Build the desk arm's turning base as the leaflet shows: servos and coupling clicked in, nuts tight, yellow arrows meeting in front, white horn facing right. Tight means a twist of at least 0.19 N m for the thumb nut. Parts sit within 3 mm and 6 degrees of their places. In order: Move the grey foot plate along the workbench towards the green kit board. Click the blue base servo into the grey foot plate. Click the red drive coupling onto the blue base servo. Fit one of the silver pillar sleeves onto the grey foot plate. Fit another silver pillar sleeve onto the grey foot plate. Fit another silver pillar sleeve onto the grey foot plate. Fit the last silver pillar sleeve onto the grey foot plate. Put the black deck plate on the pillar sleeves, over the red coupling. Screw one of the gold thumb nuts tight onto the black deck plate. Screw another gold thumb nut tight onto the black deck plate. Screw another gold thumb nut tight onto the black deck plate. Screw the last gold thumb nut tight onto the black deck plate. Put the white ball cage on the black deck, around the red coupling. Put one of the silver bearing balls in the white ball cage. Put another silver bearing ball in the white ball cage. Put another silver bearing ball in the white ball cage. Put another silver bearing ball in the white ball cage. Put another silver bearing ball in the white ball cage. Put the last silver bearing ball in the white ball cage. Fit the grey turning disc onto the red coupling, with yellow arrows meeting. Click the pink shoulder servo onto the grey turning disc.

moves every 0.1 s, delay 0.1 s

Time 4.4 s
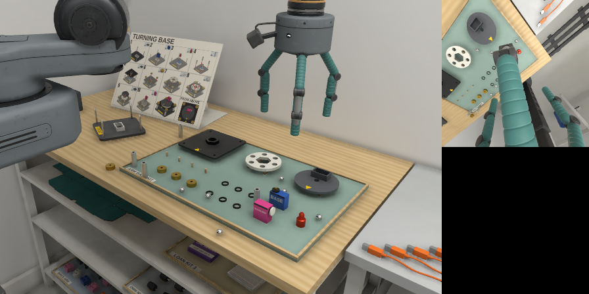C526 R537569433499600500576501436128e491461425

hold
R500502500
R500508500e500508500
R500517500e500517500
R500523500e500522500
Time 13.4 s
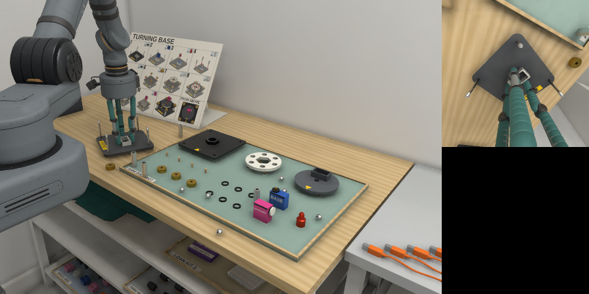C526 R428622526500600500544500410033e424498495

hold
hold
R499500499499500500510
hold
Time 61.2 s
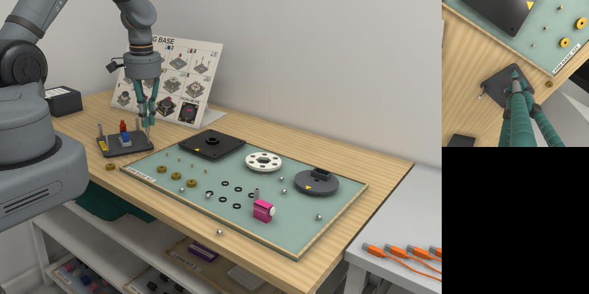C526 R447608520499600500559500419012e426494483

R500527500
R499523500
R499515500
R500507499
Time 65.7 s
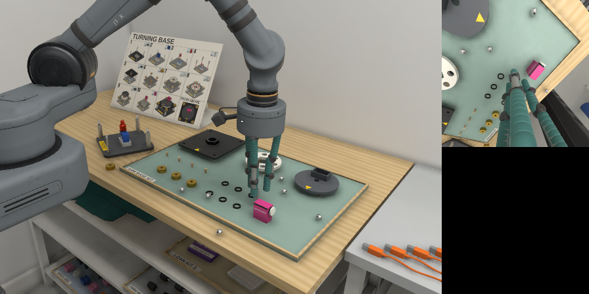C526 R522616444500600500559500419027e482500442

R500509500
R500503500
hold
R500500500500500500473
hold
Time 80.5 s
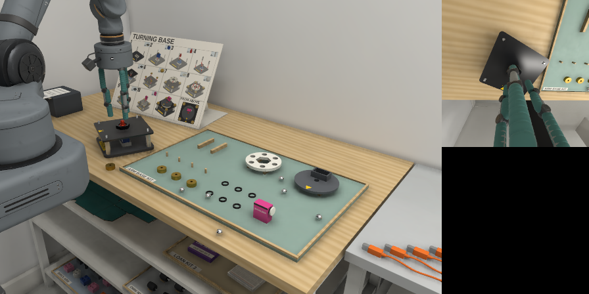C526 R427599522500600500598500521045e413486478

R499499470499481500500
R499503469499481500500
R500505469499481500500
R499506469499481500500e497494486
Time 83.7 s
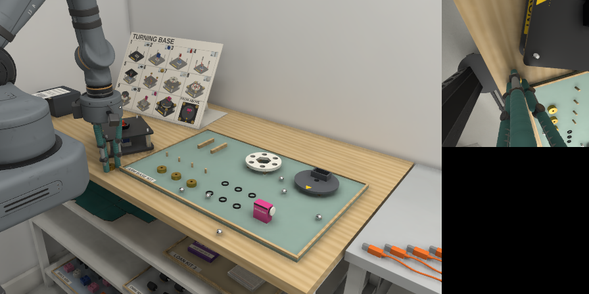C526 R426625488500600500525500597024e417495475

hold
hold
R500498500500499500500
R500490500500496500500
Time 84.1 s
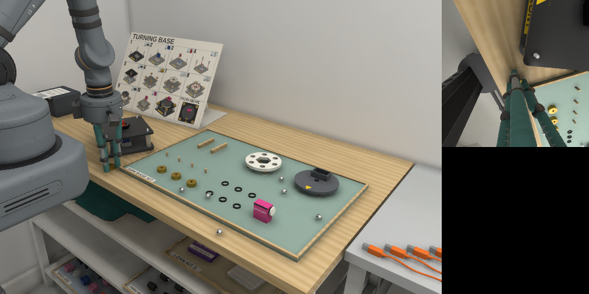C526 R426625488500600500525500597023e417495475

R500479500500492500500
R500466500500489500500
R500457501500487500500
R502456511499486500500
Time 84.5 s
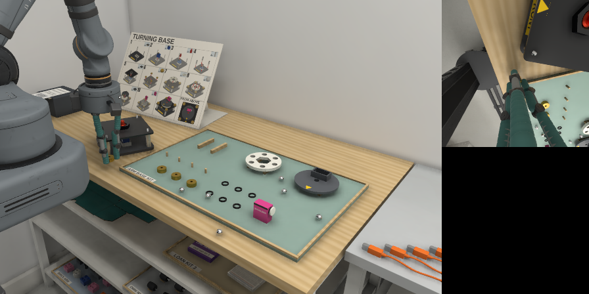C526 R426614489501600501512499599023e411485466

R504462522499486501500
R506476537499486501500
R507490547500486501500
R507498552500486500500
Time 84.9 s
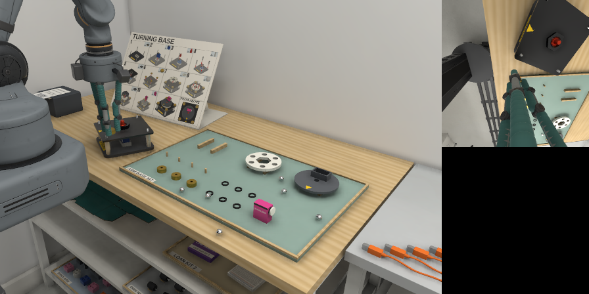C526 R428600500500600499491501600023e410483468

R507501553501486500500
R507502553501486500500e508520531
R507502552502486500500
R507502551502486500500
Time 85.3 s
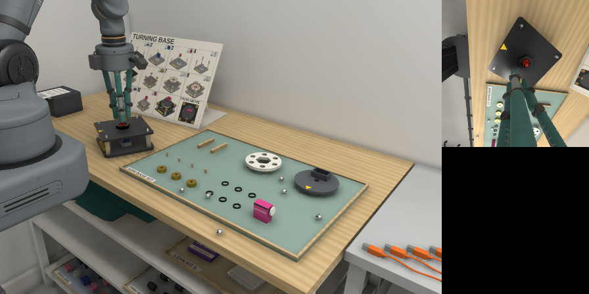C526 R431600522500600498471502596023e414491482

R508504550501486500500
R507508544501486500500
R505511535502487500500
R503512521502490500500
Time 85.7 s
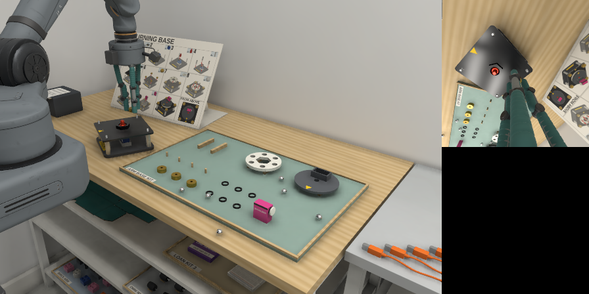C526 R433602542500600498452502588023e419501495

R501511510502494500500
R500507504501497500500
hold
hold
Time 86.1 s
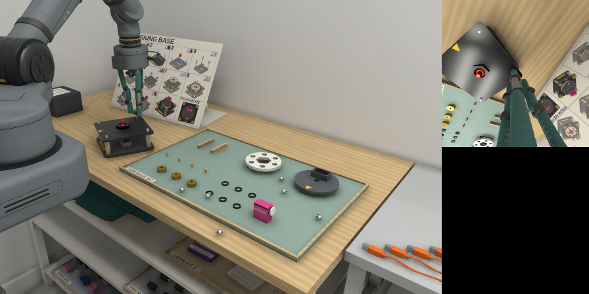C526 R434606546500600500445500583023e420504497

hold
R500501500500500501500
R499502501
R499503501
R499504500
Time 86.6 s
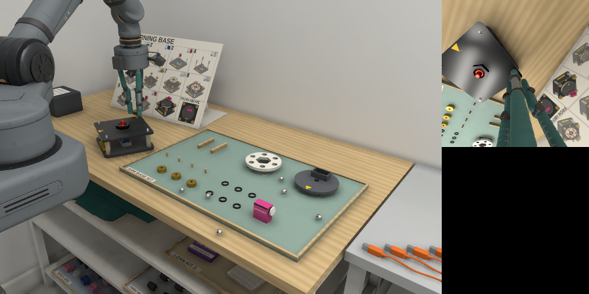C526 R434606546499600500444500583023e420504498

R500505500
R500506500
R500504500
R500502500
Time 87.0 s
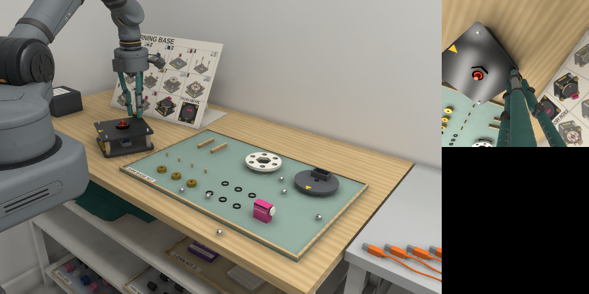C526 R434609546499600500445500583023e420505498

hold
hold
R500501500500522500505
R500500500500545500500
R500500500500554500500e495506499
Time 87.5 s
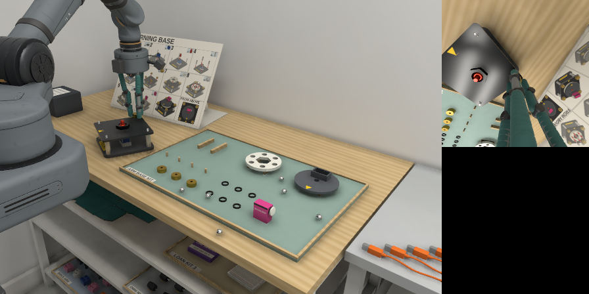C526 R434609546500600500464500593024e420506498

R500500500500554500500
R500500500500554500500
R500500500500554500500
R500500500500553500500
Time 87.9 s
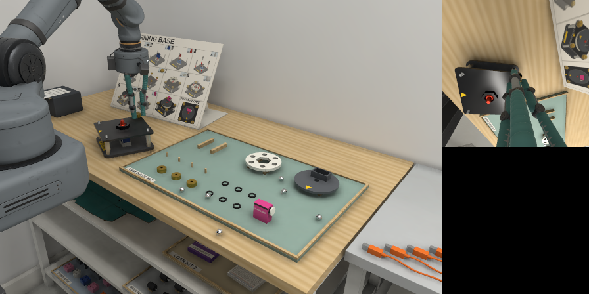C526 R434609546500600500543501590024e418508497

R500500500500553500500e496505497
R500500499500554500500
R500500499501554500500
R500500499500554500500
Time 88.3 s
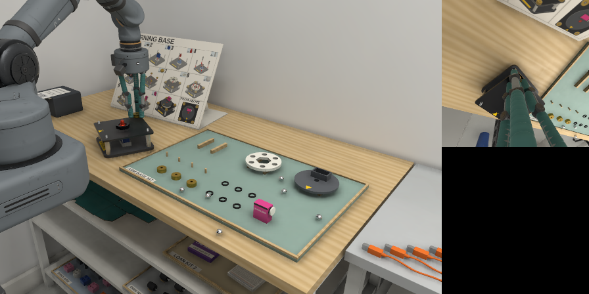C526 R434609546499600500595501533024e417510497

R500500499500554500500e496508498
R500500499500554500500
R500500499500554500500
R500500499500553500500
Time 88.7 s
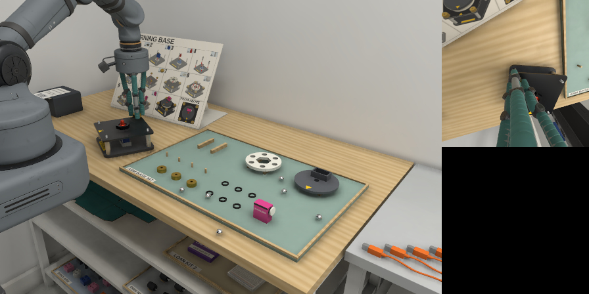C526 R434609546499600500589500454024e416513496

R500500499500554500500
R500500499500554500500
R500500499500554500500e496508496
R500500499500554500500
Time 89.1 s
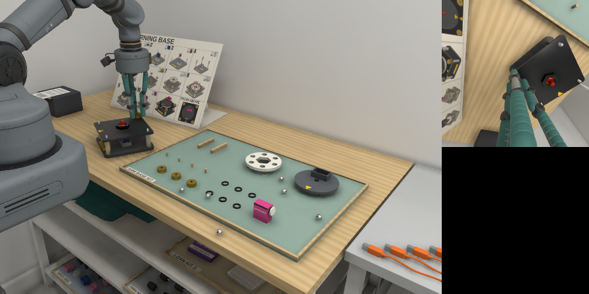C526 R434609546499600500529500404024e415515495

R500500499500554500500
R500500499500554500500
R500500499500554500500
R500500499500553500500
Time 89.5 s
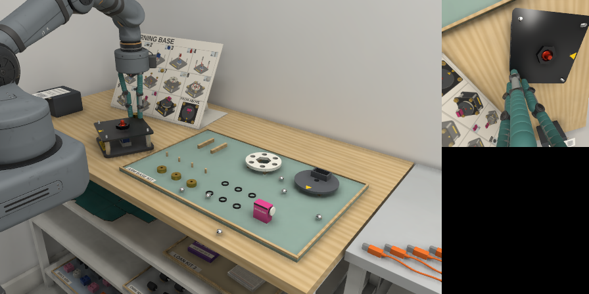C526 R434609546499600500451499413024e414518495

R500500499500554500500
R500500499500554500500e497510497
R500500499500554500500
R500500499500554500500
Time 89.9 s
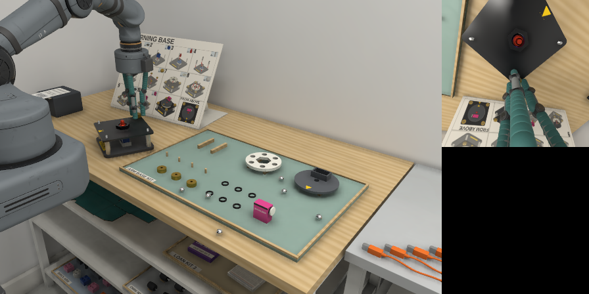C526 R434609547499600500403499475024e413521494

R500500499500547500510
R500500499500509500509
R500500499499468500500
R500500500500448500500
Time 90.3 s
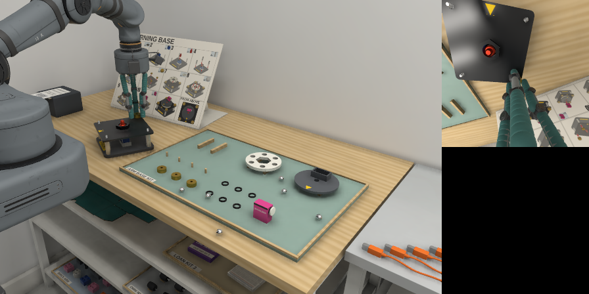C526 R434609546499600500401499511032e413521494

R501500501500444500500
R500499500500444500500e501496501
R499500500500444500500
R500500500500445500500
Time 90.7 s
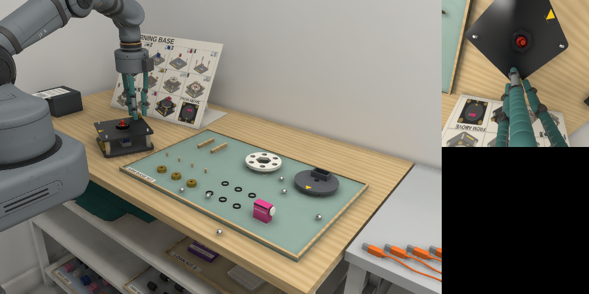C526 R434609546499600500425499434033e413519494

R501500501500445500500
R500500500500445500500
R500500500500444500500
R500500500500444500500
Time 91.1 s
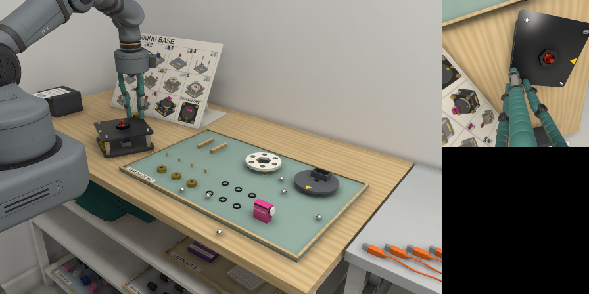C526 R434609546500600500497500400033e414515495

R500500500500444501500e503496501
R500500500500445501500
R499500500500445500500
R500500500500445500500
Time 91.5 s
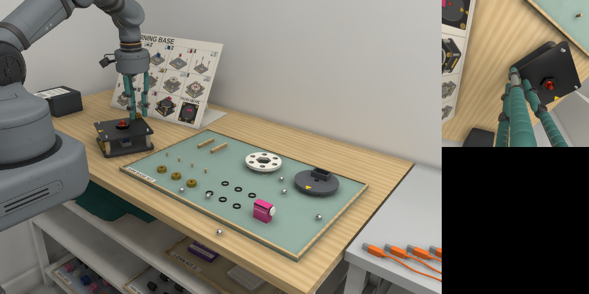C526 R434609546499600500572501431033e415512496

R500499500500445500500
R501500500500445500500e503497502
R500500500499445500500
R499500500500445500500
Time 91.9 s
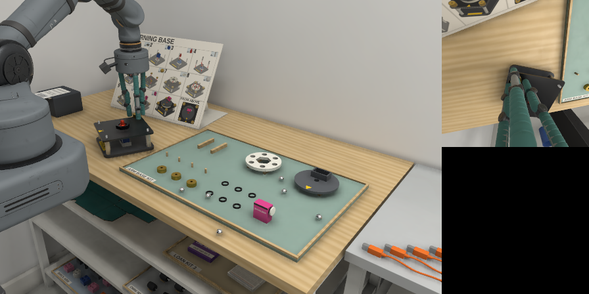C526 R434609546499600500600501506033e417510497

R500500501500444500500
R500500500500445500500
R500499500500445500500
R500500500500444500500e502499501
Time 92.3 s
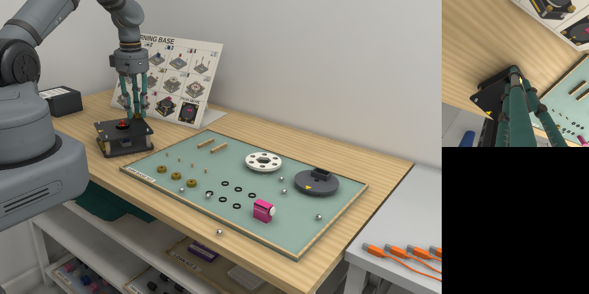C526 R434609546499600500563500578033e418507497

R500500500500444500500
R500500500500445500500
R500500500500445500500
R501500500500445500500
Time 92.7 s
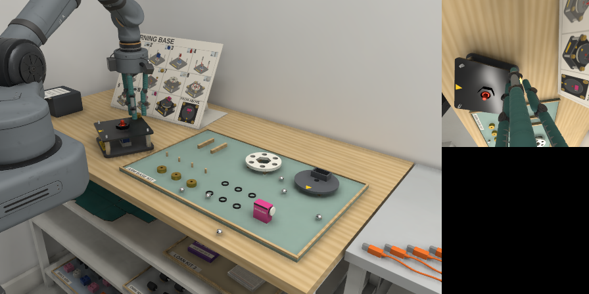C526 R434609546499600500485500599033e420506498

R500500500500448500486
R500500500500466500500
R500500500500485500500
R500500500500496500500
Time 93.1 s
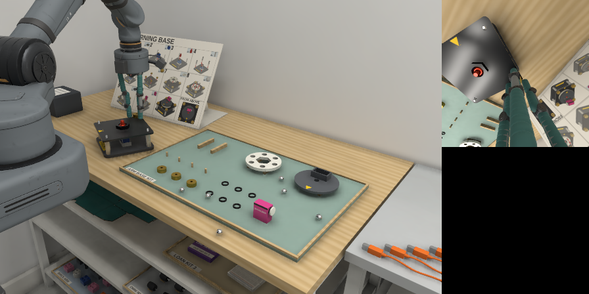C526 R434609546499600500431499572025e421505498

hold
R500500500500500500500
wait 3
R500500500500523500500
R500500500500546500500e494505498
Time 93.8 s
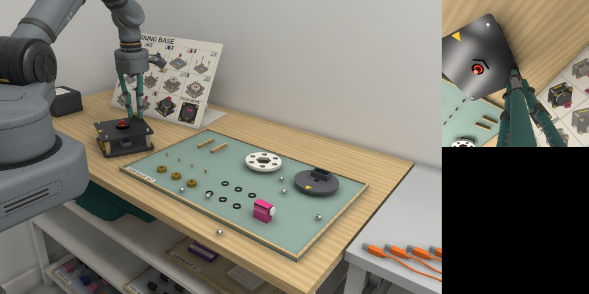C526 R434609546499600500432499573024e421505498

R500500500500555500500
R500500500500555500500
R500500500500556500500
R500500500500556500500
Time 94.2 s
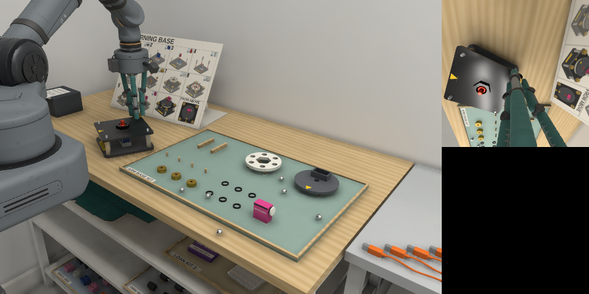C526 R434609546499600500507500600024e419507498

R500500500500556500500
R500500500500556500500e495507498
R500500500500555500500
R500500500500555500500
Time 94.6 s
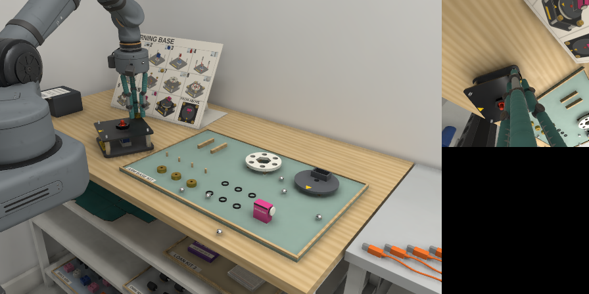C526 R434609546500600500578501562024e417509497

R500500500500556500500
R500500499500556500500
R500500499500556500500
R500500499500556500500e496508497
